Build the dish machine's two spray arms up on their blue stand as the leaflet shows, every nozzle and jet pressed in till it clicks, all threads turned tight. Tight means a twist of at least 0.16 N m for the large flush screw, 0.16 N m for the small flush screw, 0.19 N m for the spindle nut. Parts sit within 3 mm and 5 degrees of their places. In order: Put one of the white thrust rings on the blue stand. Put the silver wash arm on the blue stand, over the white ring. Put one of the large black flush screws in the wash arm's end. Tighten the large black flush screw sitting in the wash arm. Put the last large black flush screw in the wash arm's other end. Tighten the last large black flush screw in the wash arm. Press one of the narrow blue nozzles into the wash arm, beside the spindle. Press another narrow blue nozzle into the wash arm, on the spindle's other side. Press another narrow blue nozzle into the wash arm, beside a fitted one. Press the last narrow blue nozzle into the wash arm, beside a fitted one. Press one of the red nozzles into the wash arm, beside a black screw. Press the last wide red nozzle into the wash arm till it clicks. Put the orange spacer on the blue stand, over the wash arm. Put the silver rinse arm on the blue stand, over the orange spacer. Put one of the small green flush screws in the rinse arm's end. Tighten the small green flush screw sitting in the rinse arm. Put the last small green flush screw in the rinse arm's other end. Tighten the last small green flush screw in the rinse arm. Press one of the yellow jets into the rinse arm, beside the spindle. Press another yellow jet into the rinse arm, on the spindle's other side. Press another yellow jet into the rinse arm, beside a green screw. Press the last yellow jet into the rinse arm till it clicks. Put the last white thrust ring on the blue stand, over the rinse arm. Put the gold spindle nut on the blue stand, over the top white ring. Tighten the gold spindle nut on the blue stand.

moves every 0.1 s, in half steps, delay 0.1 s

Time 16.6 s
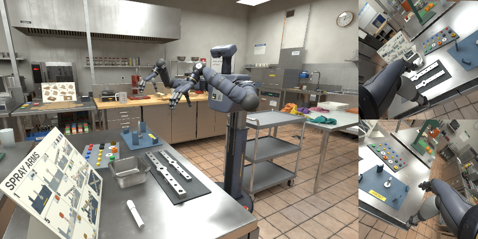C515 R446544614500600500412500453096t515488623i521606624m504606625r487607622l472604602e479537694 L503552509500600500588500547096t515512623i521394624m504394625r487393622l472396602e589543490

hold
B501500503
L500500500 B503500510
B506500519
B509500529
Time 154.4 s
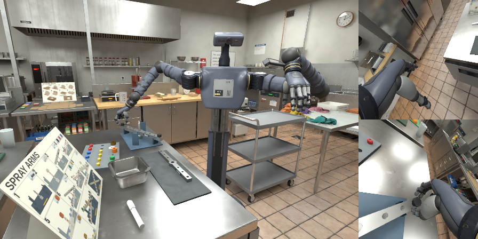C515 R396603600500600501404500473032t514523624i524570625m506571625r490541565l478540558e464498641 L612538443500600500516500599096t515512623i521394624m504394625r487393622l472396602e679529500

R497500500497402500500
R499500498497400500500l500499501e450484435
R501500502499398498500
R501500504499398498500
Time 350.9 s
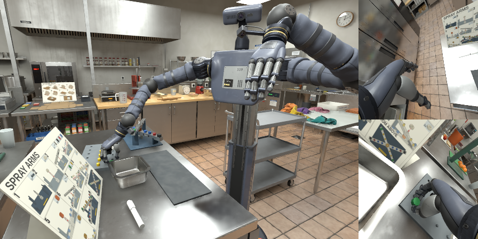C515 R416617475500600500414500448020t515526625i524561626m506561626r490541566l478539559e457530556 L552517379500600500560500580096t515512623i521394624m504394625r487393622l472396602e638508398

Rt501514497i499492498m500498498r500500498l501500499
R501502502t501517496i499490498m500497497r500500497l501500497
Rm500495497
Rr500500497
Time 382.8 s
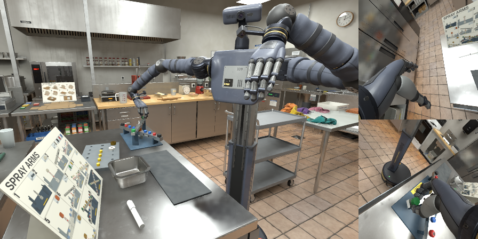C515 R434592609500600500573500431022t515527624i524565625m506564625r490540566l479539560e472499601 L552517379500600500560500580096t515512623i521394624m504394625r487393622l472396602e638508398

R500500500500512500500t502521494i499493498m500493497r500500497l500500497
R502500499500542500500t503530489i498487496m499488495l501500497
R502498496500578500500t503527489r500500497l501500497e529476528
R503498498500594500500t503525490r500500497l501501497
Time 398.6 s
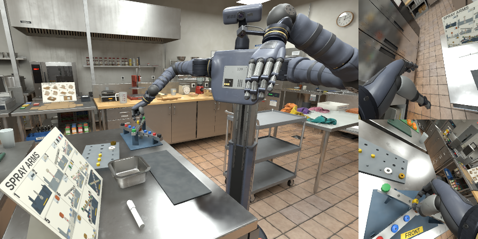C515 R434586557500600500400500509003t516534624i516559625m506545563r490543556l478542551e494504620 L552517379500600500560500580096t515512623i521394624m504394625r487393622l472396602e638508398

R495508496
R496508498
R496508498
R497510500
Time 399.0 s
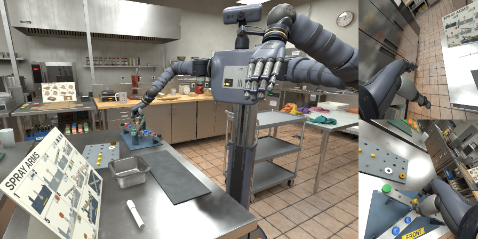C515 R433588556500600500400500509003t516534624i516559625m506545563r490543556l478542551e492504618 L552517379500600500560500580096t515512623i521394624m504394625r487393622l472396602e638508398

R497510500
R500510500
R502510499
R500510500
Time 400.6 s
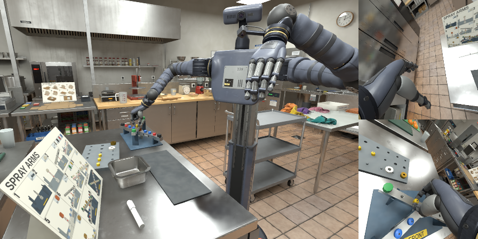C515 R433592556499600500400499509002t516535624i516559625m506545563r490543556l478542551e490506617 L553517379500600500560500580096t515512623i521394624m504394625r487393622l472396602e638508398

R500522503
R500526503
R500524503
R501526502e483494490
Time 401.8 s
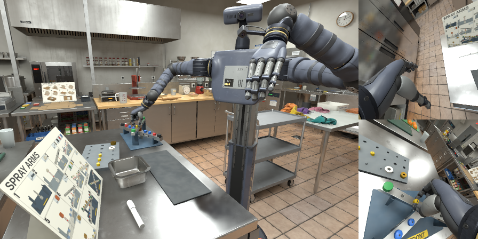C515 R432593556498600500400498509002t515534624i516558625m506545563r490543556l478542551e490506617 L553517379500600500560500580096t515512623i521394624m504394625r487393622l472396602e638508398

hold
hold
hold
R499500498
hold
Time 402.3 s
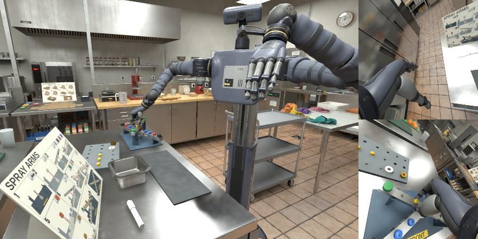C515 R432593556499600500400499509003t515534624i516558625m506545563r490543556l478542551e490506617 L552517379500600500560500580096t515512623i521394624m504394625r487393622l472396602e638508398

hold
hold
R500500500
hold
Rt503527489i505475489
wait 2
R497504500t501514495i502487495
R497508500500498500500t500499500i500499500
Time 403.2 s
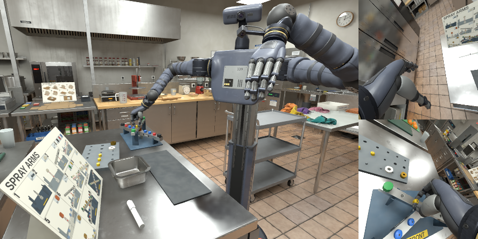C515 R432593556499600499400499509003t515534624i516559625m506545563r490543556l478542551e490505617 L552517379500600500560500580096t515512623i521394624m504394625r487393622l472396602e638508398

R497508500500496500500t500498500i500501500
Rt501497500i500503500
R498506501502496499500t501497500i500504500
R500498500t500494500i499508500m500500502r500499502l500499501
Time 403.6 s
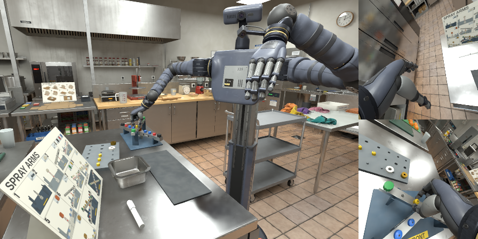C515 R432594556499600499400499507007t515531624i516560625m506545563r490543556l478542551e490505617 L552517379500600500560500580096t515512623i521394624m504394625r487393622l472396602e638508398

R499476498500498500500t500494500i499508500m500497504r500497503l500500503
R494458492500498500500i500505500m500499507r500498506l500499504
R478464469500492500500t500499500i500501500m500500504r500499504l501498506
R460480440500486500500m500500503r500500503
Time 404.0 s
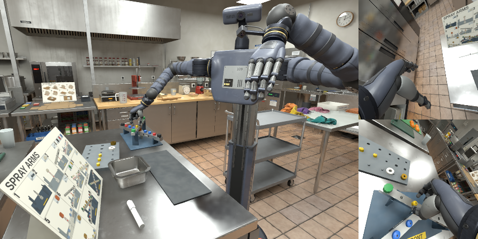C515 R431588554499600500400499504016t515525624i515569625m507543568r490540560l478541554e490504617 L552517379500600500560500580096t515512623i521394624m504394625r487393622l472396602e638508398

R446492423500482500500m500501504r500500502l500499502
R442500416499482498500r500500502l500500502
R443504415499482498500m500501504r500500502
R446508419500482500500r500500502
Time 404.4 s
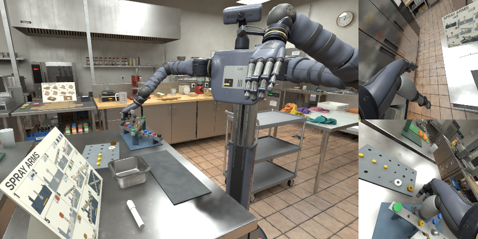C515 R420587537500600499400500491016t515525624i515568625m507544572r490541563l478539558e475504604 L552517379500600500560500580096t515512623i521394624m504394625r487393622l472396602e638508398

R449520423501484502500r500500502
R450534425500486500500m500500501r500500502
R451544427500486500500l501499501
R451548430500486500500e448508412
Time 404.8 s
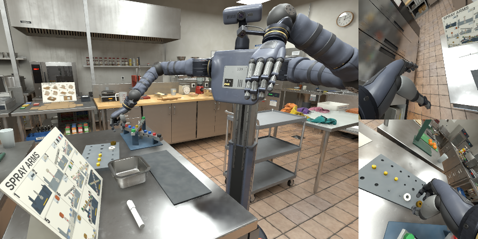C515 R409593520501600500402501479015t515525624i515568625m507544574r490540565l478540559e462505587 L552517379500600500560500580096t515512623i521394624m504394625r487393622l472396602e638508398

R453550433500486500500e455510407
R455546436500486503500e464512413
R465542446501488502500
R472528456500492500500
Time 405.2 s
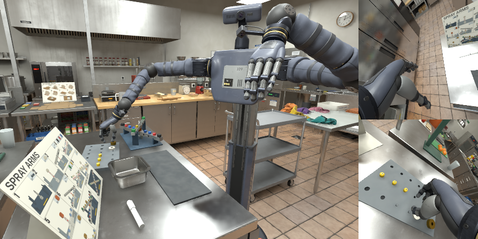C515 R400604505501600500405501469015t515525624i515568625m507544574r490540566l479539560e454508567 L552518379500600500560500580096t515512623i521394624m504394625r487393622l472396602e638509398

R484516477498496501500
R495506493
hold
R501498502500500500500
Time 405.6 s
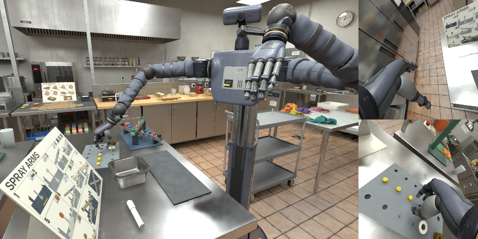C515 R397607500500600500406500466015t515525624i515568625m507544574r490540566l479539560e453509563 L552517379500600500560500580096t515512623i521394624m504394625r487393622l472396602e638508398

hold
hold
R489512491
R481522484
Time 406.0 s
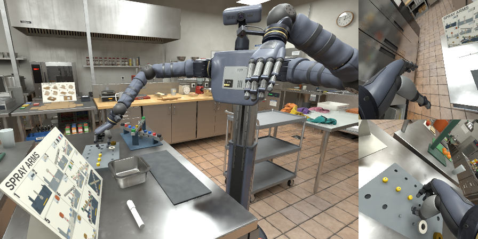C515 R397607500501600500406500466015t515525624i515568625m507544574r490540566l479539560e453510561 L552517379500600500560500580096t515512623i521394624m504394625r487393622l472396602e638508398

R480530482e498530470
R484534487e499534471
R492534496e500522476
R499526498
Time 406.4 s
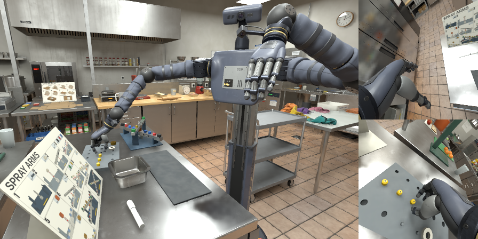C515 R393614496501600500406501466015t515525624i515568625m507544574r490540566l479539560e453515555 L552517379500600500560500580096t515512623i521394624m504394625r487393622l472396602e638508398

R502514499
hold
hold
hold
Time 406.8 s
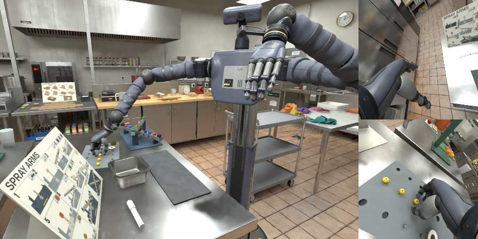C515 R393616496501600500406501466015t515525624i515568625m507544574r490540566l479539560e453516554 L552517379500600500560500580096t515512623i521394624m504394625r487393622l472396602e638508398

Rt500504501i500495500
R500498500
Rt500504500i500495500
Rt500505500i501494500
Rt500506500i501495500
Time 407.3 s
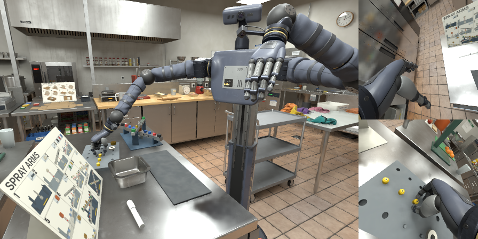C515 R393616496501600500406500466008t515530624i515562626m507544574r490540566l479539560e453516554 L552517379500600500560500580096t515512623i521394624m504394625r487393622l472396602e638508398

Ri501494500
Rt500501499i500498499
Rt500506498i500493498m500500499r500500499l500501499
Rt501512496i502488496m500500497r500500497l500500497
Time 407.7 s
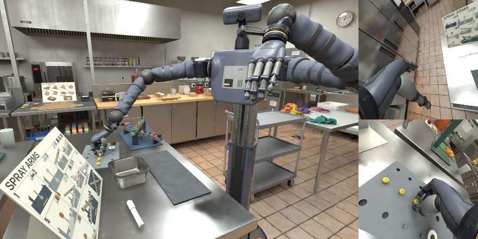C515 R393616496501600500406500466005t515532625i516559626m507544574r490540566l479539560e453516554 L552517379500600500560500580096t515512623i521394624m504394625r487393622l472396602e638508398

Rt501515495i502486495
Rm500500497r500500497l501500497
Rt501515496i502486495m500500497r500500497l501501497
Rm500500497
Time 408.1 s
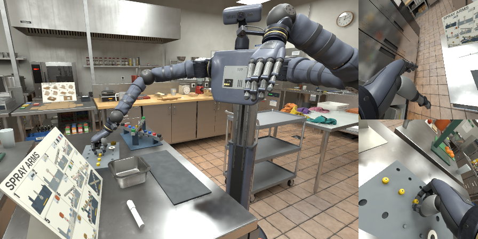C515 R393616496501600500406500466003t515533624i516558625m507544570r490540561l479540555e453516554 L552517379500600500560500580096t515512623i521394624m504394625r487393622l472396602e638508398

Rm500500497r500500497l500500498
Rm500500497r500500497l500500498
R501486502
R502462503i503485495m500500497r500501497l500501498
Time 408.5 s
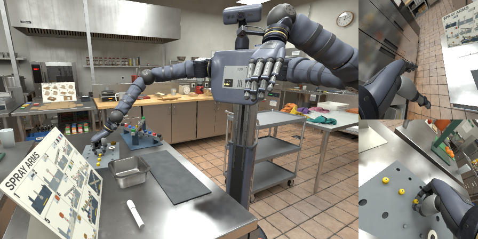C515 R393614496500600500406500466003t515533625i516559626m507544566r491540559l479540553e453516555 L552517379500600500560500580096t515512623i521394624m504394625r487393622l472396602e638508398

R509444520500506500500
R522440546500514500500m500500497
R535442568500518500500m500501498r499501499l500501499
R539444577500522500500
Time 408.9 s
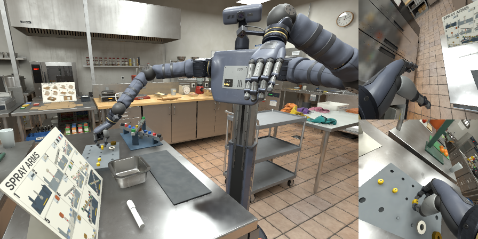C515 R398601507500600500403500476003t515533625i517558626m507545563r490541557l479541552e455509569 L552517379500600500560500580096t515512623i521394624m504394625r487393622l472396602e638508398

R541446579500524500500
R541448579500522497500t502514495r500502499l500501499
R542448578500522497500
R542446578502522499500
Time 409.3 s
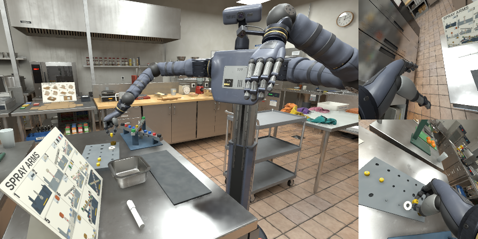C515 R405591523500600500400500492004t515533624i517558626m507545563r490543556l478542551e463505589 L552517379500600500560500580096t515512623i521394624m504394625r487393622l472396602e638508398

R542448581502524499500
R541450583500524500500
R544458584499524498500e567502568
R546472587500524497500e571504563
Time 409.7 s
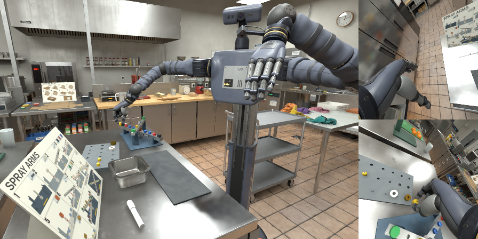C515 R414580541500600499400500510004t515533624i517558626m507545563r490543556l478542551e476504606 L552517379500600500560500580096t515512623i521394624m504394625r487393622l472396602e638508398

R546484590502526499500e572506557
R547492592502526499500
R550498592502526499500
R548502593500528500500
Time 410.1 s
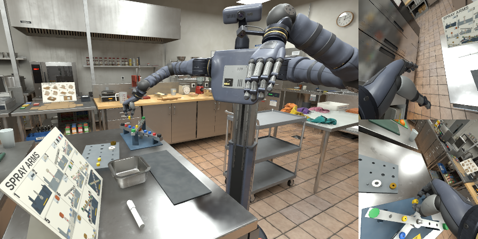C515 R425578564500600500405500531004t515533624i517558626m507545563r490543556l478542551e492504618 L552517379500600500560500580096t515512623i521394624m504394625r487393622l472396602e638508398

R546512590500526500500
R545526586502524499500e566502527
R541532576500522497500t503514495
R532528563499518498500
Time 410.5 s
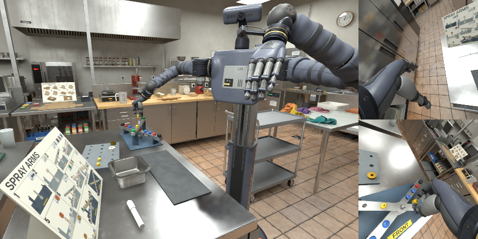C515 R434583582501600500412501548004t516533624i517558626m507545563r490543556l478542551e506504625 L552517379500600500560500580096t515512623i521394624m504394625r487393622l472396602e638508398

R521520541500512500500
R510510518502506499500
hold
hold
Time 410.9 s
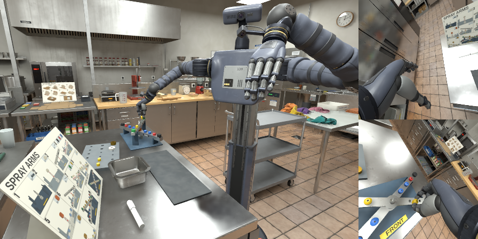C515 R436585586501600500414501551004t516533624i517558626m507545563r490543556l478542551e509503626 L552517379500600500560500580096t515512623i521394624m504394625r487393622l472396602e638508398

hold
hold
R498502501501500502500
R498506501502500503500
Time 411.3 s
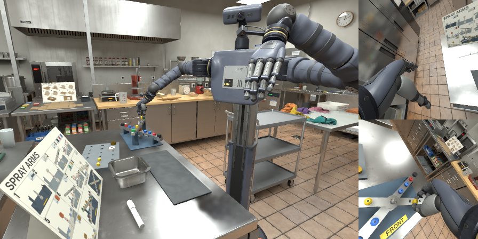C515 R435585586500600501414500551004t516533624i517558626m507545563r490543556l478542551e509503626 L552517379500600500560500580096t515512623i521394624m504394625r487393622l472396602e638508398

R496508501502500503500
R494508499502500503500
R494508499503500505500
R496508501503500505500
